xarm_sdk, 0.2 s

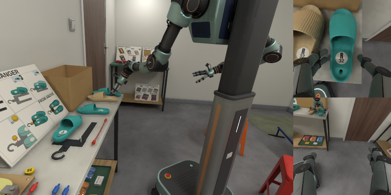R 397 -276 144, 57 66 -49, 81 -56 20, 126, tips 0 -75 146, 12 74 147, -12 74 147. L 575 378 29, 25 45 -86, 87 -49 -1, 74, tips 0 48 146, 12 -43 147, -12 -45 147. Base. Camera -552 790 430, 80 -50 -34, -51 -86 7
right.set_servo_cartesian([397.1, -276.4, 143.6, 157.7, -58.2, 74.5])
right.set_gripper_position(850)
right.move_thumb(0.0, -74.9, 145.6)
right.move_index(11.5, 73.7, 146.7)
right.move_middle(-11.5, 73.7, 146.7)
left.set_servo_cartesian([574.7, 378.2, 28.7, -179.6, -30.9, 60.2])
left.set_gripper_position(502)
left.move_thumb(0.0, 47.6, 145.7)
left.move_index(11.5, -42.8, 146.6)
left.move_middle(-11.5, -45.0, 146.9)
base.move(0.0, 0.0, 0.0)

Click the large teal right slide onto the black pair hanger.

right.set_servo_cartesian([397.0, -276.4, 143.6, 157.6, -58.1, 74.7])
left.set_servo_cartesian([574.4, 377.8, 21.0, -179.7, -30.9, 60.2])
left.set_gripper_position(455)
left.move_thumb(0.0, 44.5, 145.7)
left.move_index(11.5, -37.8, 146.6)
left.move_middle(-11.5, -40.5, 146.9)
base.move(-0.1, 0.1, 0.0)
